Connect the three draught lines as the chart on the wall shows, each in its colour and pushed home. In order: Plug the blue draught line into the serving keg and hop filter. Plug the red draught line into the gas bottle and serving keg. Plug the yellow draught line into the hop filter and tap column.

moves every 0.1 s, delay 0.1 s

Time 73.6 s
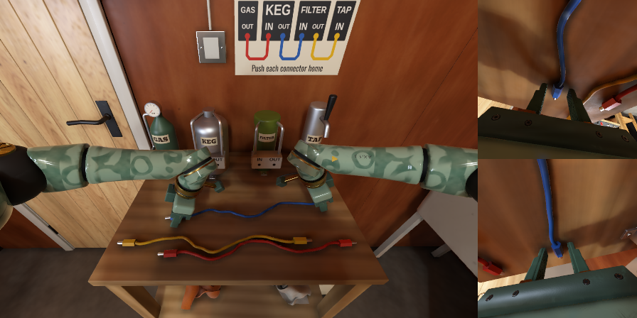C538 R563617344542590511489493599039e597547297 L454616331457590500513506401040e414547300 E500538

hold
hold
hold
hold
R500491500500498500500 L499492501500502499500
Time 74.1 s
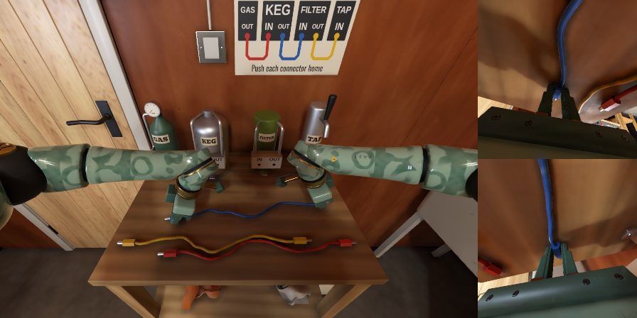C538 R563617344542590511489493599016e597547298 L454616331457590501513507401016e414547300 E500538

R499481500500495500500 L500482502501505499500
R498470499501491501500 L501470501501510499500
R497465499501488501500 L502463501501515500500
R495468499500485501500 L504466503501517500500
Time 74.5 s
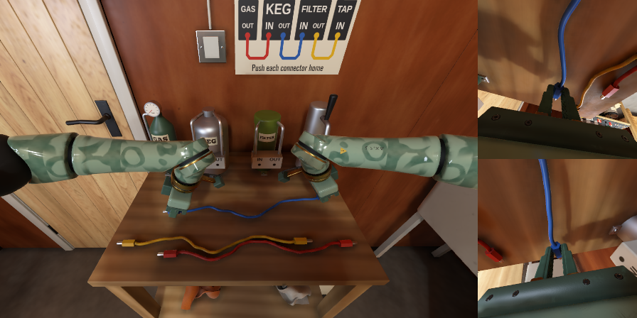C538 R562606344540590518476492597016e600539296 L454605331458591508498508400016e412539299 E500538

R493474500500484500500 L504473505501518499500
R491480500501484501500 L505479505501519499500
R490482500501483501500 L506482505501519499500
R488485499501483501500 L509486506501519499500
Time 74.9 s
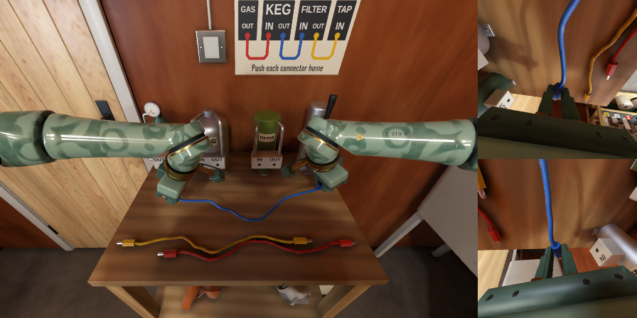C538 R559598344534590526456491589016e602534294 L456596333462591519474510404016e410533298 E500538

R485489500501483501500 L510490508501519499500
R481493501501483501500 L511493508501519499500
R479496500501483501500 L513496508501519498500
R477498499501483501500 L515498508501520498500
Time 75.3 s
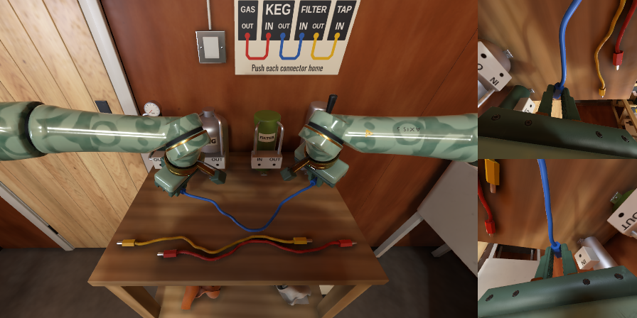C538 R552593344525590535435489575016e603532293 L461592337470591530448511415016e409529297 E500538

R476499499501483501500 L516499508501520498500e498505500
R475500500501484502500 L517500508502519498500e500507501
R474501500501484502500 L517501508502519499500e500506501
R473502500501483501500 L518502507502519499500
